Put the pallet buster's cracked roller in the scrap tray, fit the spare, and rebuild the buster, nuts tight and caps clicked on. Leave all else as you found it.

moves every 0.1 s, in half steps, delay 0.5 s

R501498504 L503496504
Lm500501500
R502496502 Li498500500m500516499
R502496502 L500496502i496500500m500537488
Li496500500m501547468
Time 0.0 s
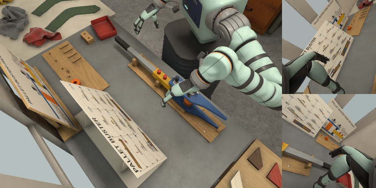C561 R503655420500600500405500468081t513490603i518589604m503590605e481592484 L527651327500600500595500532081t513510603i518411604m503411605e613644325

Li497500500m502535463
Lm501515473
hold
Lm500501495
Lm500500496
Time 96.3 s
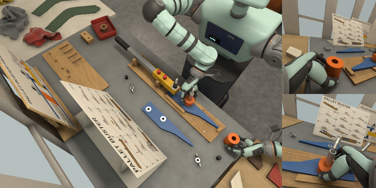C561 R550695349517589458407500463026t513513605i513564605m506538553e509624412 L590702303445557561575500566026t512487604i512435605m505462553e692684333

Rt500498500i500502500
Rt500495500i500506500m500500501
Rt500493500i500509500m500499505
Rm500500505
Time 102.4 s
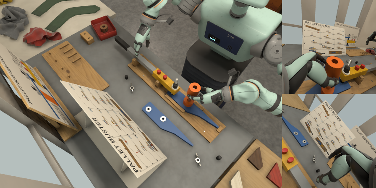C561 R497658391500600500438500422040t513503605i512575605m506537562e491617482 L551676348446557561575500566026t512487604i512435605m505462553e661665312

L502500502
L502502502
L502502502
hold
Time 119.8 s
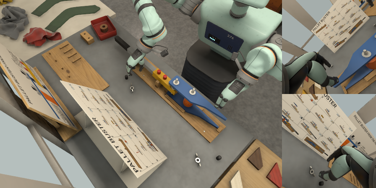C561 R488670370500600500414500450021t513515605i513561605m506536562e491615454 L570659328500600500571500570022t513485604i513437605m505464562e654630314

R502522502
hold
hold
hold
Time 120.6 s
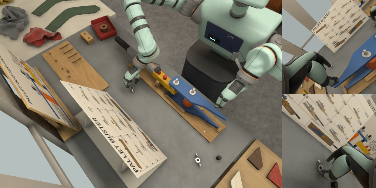C561 R484695370500600500413500450017t512519604i513561605m505536562e486626451 L570659328500600500571500570022t513485604i513437605m505464562e654630314

R500504502
R500516502
R500524500
R498526500
R498522502
R500516502t500502500i499499500
R500508502t500504500i499497500 L502496502
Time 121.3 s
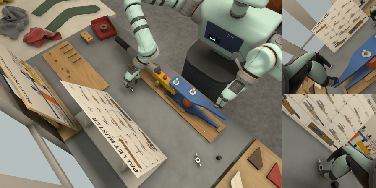C561 R484696370500600500413500450017t512519604i513561605m505536562e486626451 L570659328500600500571500570022t513485604i513437605m505464562e654630314

Ri500496500
R502498502t500504500
Rt500503500i500496500
Rt500503500i500496500
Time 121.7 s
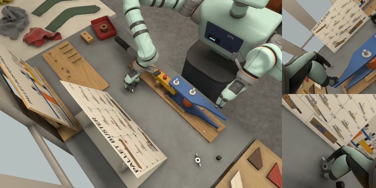C561 R484702370500600500413500450017t512519604i513561605m505536562e485629450 L570659328500600500571500570022t513485604i513437605m505464562e654630314

Rt500503500i500496500
Rt500503500i500496500
Rt500503500i500496500
Rt500499500i500499500
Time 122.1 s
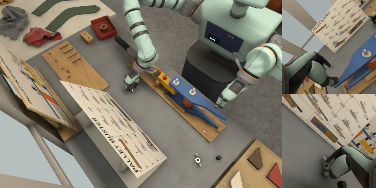C561 R484703370500600500413500450011t513523604i513557605m505536562e485630449 L570659328500600500571500570022t513485604i513437605m505464562e654630314

Rt501503499i501496499m500501499
R500496502t501508498i501492498m501500498 L500498500
R500486502t501509497i501492497m501500497 L497500490500502500500e495514495
R502472502t501509498i501492498 L493500477500506500500e499522492
R502452502m500500497 L485504454500510500500t500495500i500504500m500500499
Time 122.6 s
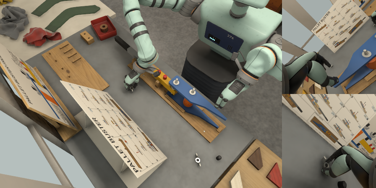C561 R484703370500600500413500450006t513526604i513554606m505536562e485630449 L570659328500600500571500570022t513485604i513437605m505464562e654630314

R502430502t500509498i501492498 L476508433498514500500t500498500i500501500m500499500
R500412502i501491497m500500497 L472512419498516502500t500494499i500505499m500500499
R502396502 L469512409498516502500t500499500i499500500m500500501
R512392500 L466516406498518500500t500501500i500499500
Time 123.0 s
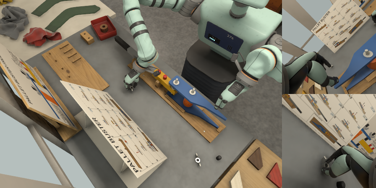C561 R484701370500600499413500450005t513527604i513552605m506536560e485629450 L569659325500600500573500569022t513485604i513437605m505464562e654632313

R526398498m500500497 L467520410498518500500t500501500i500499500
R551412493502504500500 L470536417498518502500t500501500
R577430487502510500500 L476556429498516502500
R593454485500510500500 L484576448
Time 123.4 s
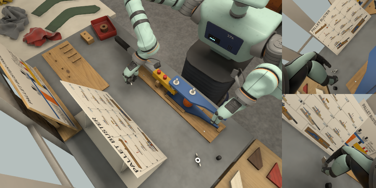C561 R484685370500600499413499450005t513527604i513552605m506536557e487623453 L563662310500600501579500561016t513481604i513440605m505463562e653637312

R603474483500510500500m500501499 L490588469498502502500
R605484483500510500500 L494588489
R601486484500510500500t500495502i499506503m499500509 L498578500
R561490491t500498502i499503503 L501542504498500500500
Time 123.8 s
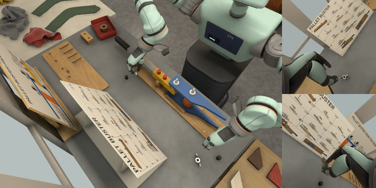C561 R494663368500600500412500453004t512527604i513552605m506536554e494611451 L555671288500600501587499548018t513482604i513439605m505463563e646648309

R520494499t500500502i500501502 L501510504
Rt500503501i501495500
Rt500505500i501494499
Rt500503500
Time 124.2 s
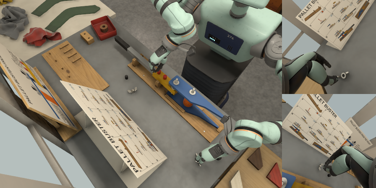C561 R517659364499600500408499460000t513534603i514546604m506537555e503603439 L554690284500600501588500548018t513482604i513439605m505463563e646658309

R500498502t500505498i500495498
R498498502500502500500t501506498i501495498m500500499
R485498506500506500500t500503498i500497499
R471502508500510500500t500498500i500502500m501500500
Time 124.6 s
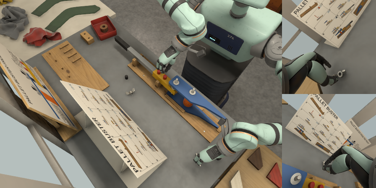C561 R520659363499600500408499461000t513533605i514546606m505537562e505603438 L554692284500600500588500548018t513482604i513439605m505463563e646659309

R457506508500514500500t500494500i499506500m500500501
R447506508500518500500t500495500i499505500m500500501
R445506510500520500500t500493500i499507500
R445506510498520500500t500496500i499504500
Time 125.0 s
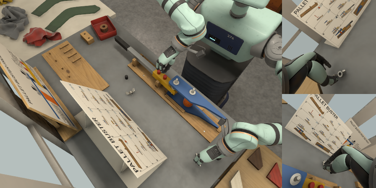C561 R519659363500600500408500462000t513535604i514544605m505537562e505603438 L554692284500600500588500548018t513482604i513439605m505463563e647659309

R445504510498520500500t500494500i499506500
R447506510500520502500
R447506510500520502500t500494500i500506500
R447506510500520500500t500496500i500504500
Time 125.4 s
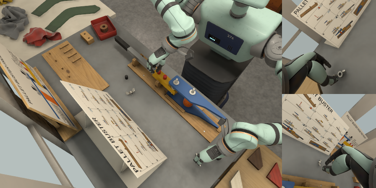C561 R509661365500600500404500473000t513530604i513549605m505537562e503604439 L554692284500600500588500548018t513482604i513439605m505463563e647659309

R449510509500520500500t500494500i500506500
R453512509500518502500t500496500i500503500
R457516508500518502500t500494500i500506500
R463520507498518500500t500496500i500503500
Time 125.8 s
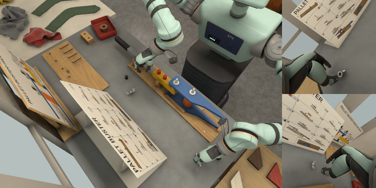C561 R495663367500600500400500490010t512523604i513555605m505537562e500607441 L554692284500600500588500548018t513482604i513439605m505463563e647659309

R467524507498516500500t501495500i500505500
R469536506500512500500
R472556504500506500500t500497500
R477576505
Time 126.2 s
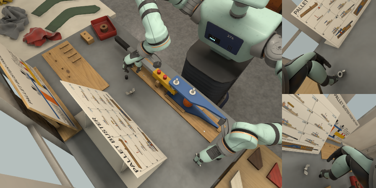C561 R485666368500600500400500503017t512519604i513560605m505537562e498609441 L554692284500600500588500548018t513482604i513439605m505463563e647659309

R486584504
R496578503
R503554504
R503530504
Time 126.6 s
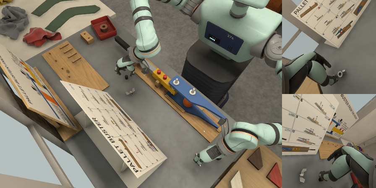C561 R478673369500600500401500514025t513514604i513565605m505537562e496613440 L554692284500600500588500548018t513482604i513439605m505463563e647659309

hold
hold
R500498502
hold
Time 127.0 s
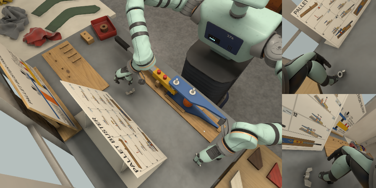C561 R475691369500600500401500514026t513512604i513566605m505537562e492622437 L553692284500600500588500548018t513482604i513439605m505463563e647659309

hold
R499498504
hold
hold
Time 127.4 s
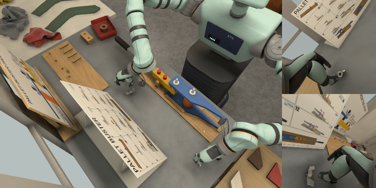C561 R475694369500600500401500514026t513512604i513566605m505537562e491624436 L554692284500600500588500548018t513482604i513439605m505463563e647659309

R501508504
R501518504500502502500
R500524502
R500528502
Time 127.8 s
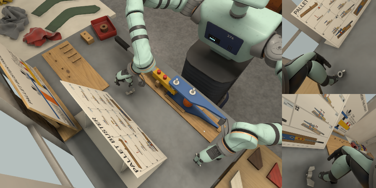C561 R475694369500600500401500514026t513512604i513566605m505537562e491624436 L554692284500600500588500548018t513482604i513439605m505463563e647659309

R505526503
R507518505500502500500
R513508504500506500500
R518502501500508500500
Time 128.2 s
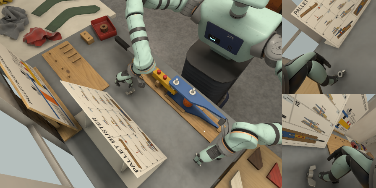C561 R475697369500600500401500515026t513512604i513566605m505537562e491625436 L554692284500600500588500548018t513482604i513439605m505463563e647659309

R518498495498508500500
R515496492500508500500
R513496490500508500500
R510498486500508500500
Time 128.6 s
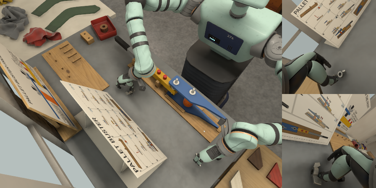C561 R476703370499600501401499517026t513512604i513566605m505537562e491628434 L554692284500600500588500548018t513482604i513439605m505463563e647659309

R504498485500508500500
R498496484500508500500t500501500
R496496488498506500500i500499500
R497494494498506500500t500503500i500498500
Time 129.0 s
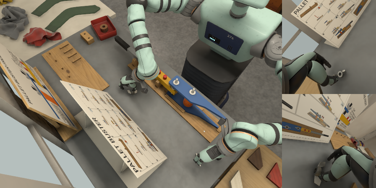C561 R479703368499600500403499522026t513512604i513566605m505537562e492628431 L554692284500600500588500548018t513482604i513439605m505463563e647659309

R502492502t500503500
R509490507t500507500i500494500m500500498
R509490509t500504500i500496500m500499500
R509490507i500498500m500500501
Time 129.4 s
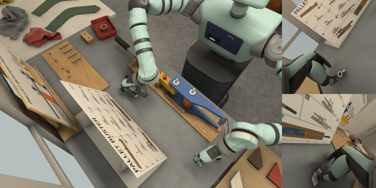C561 R480703364500600501404499528026t513513604i513566605m505537562e494629426 L554692284500600500588500548018t513482604i513439605m505463563e647659309

R505492505t500506499i500494499m500500499
Rt500501500i500499500m500501500
Rt500504500i500496500m500500499
Rt500497501i500502501m500500501
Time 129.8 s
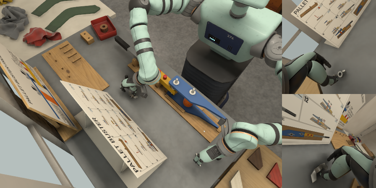C561 R481702364499600500405499530018t513518604i513561605m505536561e495629426 L554692284500600500588500548018t513482604i513439605m505463563e647659309

hold
Rt500497500
hold
R503496504
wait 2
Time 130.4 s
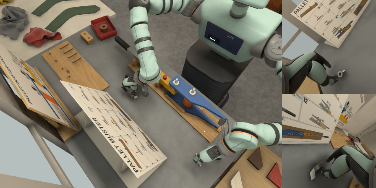C561 R481701365499600500405499530016t513520605i513559605m505536562e495628426 L554692284500600500588500548018t513482604i513439605m505463563e647659309

hold
R500496500500490500500
R500494500500478500500
R502494498500470500500
R502494498500466500500e486508518
R502494498500466500500
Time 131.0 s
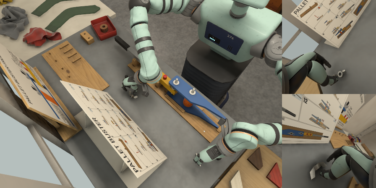C561 R482701365499600500405499530017t513518604i513560606m505536562e495628426 L554692284500600500588500548018t513482604i513439605m505463563e647659309

R501494496500466500500
R501494496500464500500
R502494498500464498500
R502494498500466498500
